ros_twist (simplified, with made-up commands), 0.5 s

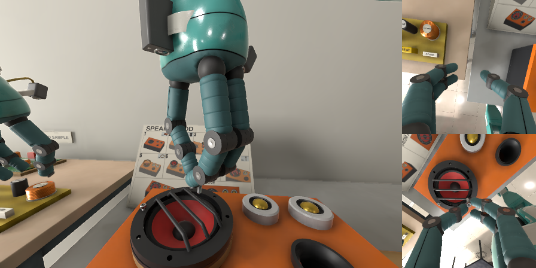R 335 26 236, 6 2 -100, -69 -72 -5, 3, tips 0 -10 145, 12 11 146, -12 9 145. L 389 326 199, 29 6 -95, 8 -100 -4, 40, tips 0 29 146, 12 -28 147, -12 -28 147. Base. Camera 200 9 291, 98 9 -15, 10 -100 0

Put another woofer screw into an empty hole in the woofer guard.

right_twist: {linear: {x: -0.039, y: 0.053, z: -0.085}, angular: {x: 0.00, y: 0.10, z: 0.07}}
right_gripper: {position: 0.001}
right_thumb: {thumb_x: 0.000, thumb_y: 0.000, thumb_z: 0.000}
right_index: {index_x: 0.000, index_y: 0.000, index_z: 0.000}
right_middle: {middle_x: 0.000, middle_y: 0.000, middle_z: 0.000}
left_twist: {linear: {x: 0.000, y: 0.000, z: 0.000}, angular: {x: 0.00, y: 0.00, z: 0.00}}
left_gripper: {position: 0.040}
left_thumb: {thumb_x: 0.000, thumb_y: 0.000, thumb_z: 0.000}
left_index: {index_x: 0.000, index_y: 0.000, index_z: 0.000}
left_middle: {middle_x: 0.000, middle_y: 0.000, middle_z: 0.000}
cmd_vel: {linear: {x: 0.000, y: 0.000}, angular: {z: 0.000}}
